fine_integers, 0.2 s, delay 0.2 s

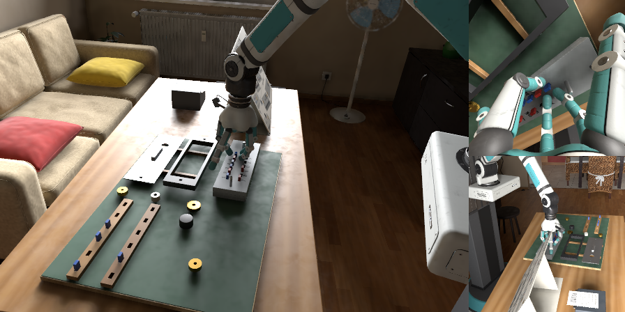R 606 -186 58, 0 0 -100, -99 -14 0, 23, tips 0 -18 146, 110 -36 132, 11 16 146, -13 18 146, -112 -36 130. Base. Camera 300 638 591, 30 -79 -53, -92 -38 5
60558,-18613,5760,23678,-20592,-6,2306,0,-1756,14617,11030,-3606,13155,1090,1550,14634,-1278,1800,14645,-11249,-3644,12951,0,0,0

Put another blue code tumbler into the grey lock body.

61797,-15614,9496,26110,-17416,11,2575,0,-2092,14663,11250,-3648,12917,1244,1655,14692,-1215,1737,14708,-11304,-3653,12898,3,3,0
